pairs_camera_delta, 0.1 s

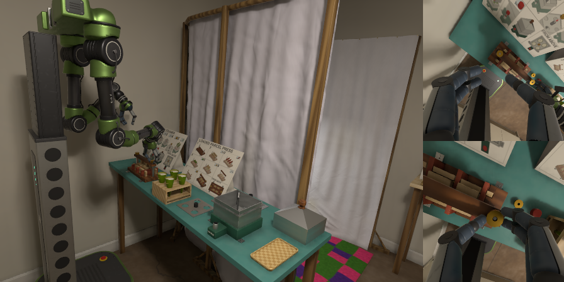R -380 123 1579, 5 90 43, 94 10 -32, 24, tips 0 -20 145, 12 21 146, -12 20 146. L -566 -126 1679, 4 94 34, 97 4 -24, 41, tips 0 29 145, 12 -29 147, -12 -28 146. Base. Camera 1436, 6 -97 -23

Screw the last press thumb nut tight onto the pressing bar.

R: position x=+0 y=+0 z=+1 rotation rx=-4.5 ry=-0.6 rz=+1.5 grip=+10 thumb thumb_x=+0 thumb_y=-7 thumb_z=+0 index index_x=+0 index_y=+7 index_z=+0 middle middle_x=+0 middle_y=+7 middle_z=+0 | L: position x=+0 y=+0 z=+0 grip=-1 thumb thumb_x=+0 thumb_y=+0 thumb_z=+0 index index_x=+0 index_y=+0 index_z=+0 middle middle_x=+0 middle_y=+0 middle_z=+0 | base forward=+0 left=+0 turn_left=+0.0
